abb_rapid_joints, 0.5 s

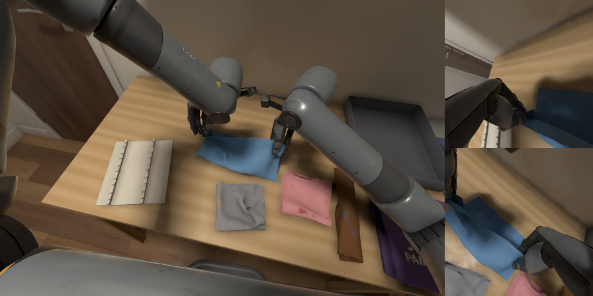R joints 32 38 -38 120 48 -105 64, 474 -95 95, -47 9 -88, 88 -3 -48, 0, tips 16 41 124, 24 54 125, 6 52 127, -13 48 121. L joints 119 39 -129 114 92 -64 122, 519 122 97, -30 6 -95, -73 -66 19, 0, tips 17 -38 124, 24 -51 125, 6 -48 125, -13 -48 121. Torso joints 596. Base. Head 8 55. Camera 122 9 580, 57 8 -82, 14 -99 0
T_ROB_R: MoveAbsJ [32.0,37.7,-37.6,119.9,48.1,-105.2,64.3], vmax, fine, tool0;
T_ROB_R: g_MoveTo 0.0;
T_ROB_R: Set_thumb [15.5,41.5,124.2];
T_ROB_R: Set_index [24.1,53.8,125.4];
T_ROB_R: Set_middle [5.6,52.1,126.7];
T_ROB_R: Set_ring [-12.6,47.7,121.3];
T_ROB_L: MoveAbsJ [119.0,39.4,-129.0,114.0,92.2,-63.7,122.4], vmax, fine, tool0;
T_ROB_L: g_MoveTo 0.0;
T_ROB_L: Set_thumb [16.8,-37.8,124.1];
T_ROB_L: Set_index [23.8,-50.7,125.0];
T_ROB_L: Set_middle [5.6,-47.8,124.6];
T_ROB_L: Set_ring [-12.6,-47.7,121.2];
Set_torso [596.4];
Set_base [0.0,0.0,0.0];
Set_head [7.9,55.1];

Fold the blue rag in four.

T_ROB_R: MoveAbsJ [36.1,38.3,-39.8,110.3,53.9,-100.9,61.3], vmax, fine, tool0;
T_ROB_R: Set_thumb [18.3,58.9,117.9];
T_ROB_R: Set_index [22.9,43.6,121.6];
T_ROB_R: Set_middle [5.6,43.1,122.0];
T_ROB_R: Set_ring [-12.2,47.7,121.3];
T_ROB_L: MoveAbsJ [113.8,35.0,-127.6,104.0,95.2,-64.4,116.4], vmax, fine, tool0;
T_ROB_L: Set_thumb [18.7,-55.3,117.6];
T_ROB_L: Set_index [22.7,-40.6,121.3];
T_ROB_L: Set_middle [5.6,-43.0,122.2];
T_ROB_L: Set_ring [-12.2,-47.7,121.3];
Set_torso [597.5];
